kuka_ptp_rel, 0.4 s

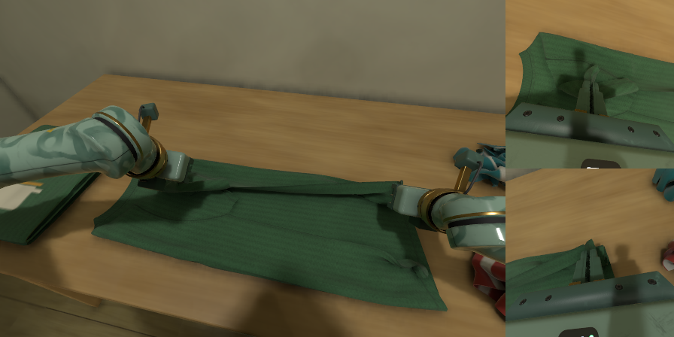R joints 66 60 -69 131 49 -89 99, 547 -243 851, 75 0 -66, -1 -100 -1, 4. L joints 75 61 -66 139 87 -111 108, 474 239 875, 49 2 -87, 1 -100 -1, 3. Torso joints 213. Base. Head 12 48. Camera 200 16 1244, 66 14 -74, 21 -98 0

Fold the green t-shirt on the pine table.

R: PTP_REL {A1 -1.57, A2 0.45, A3 -0.48, A4 0.96, A5 -3.39, A6 0.56, A7 1.19}
R: GRIP(0.0)
L: PTP_REL {A1 -2.44, A2 0.93, A3 -0.95, A4 2.08, A5 -3.96, A6 1.01, A7 0.96}
L: GRIP(5.4)
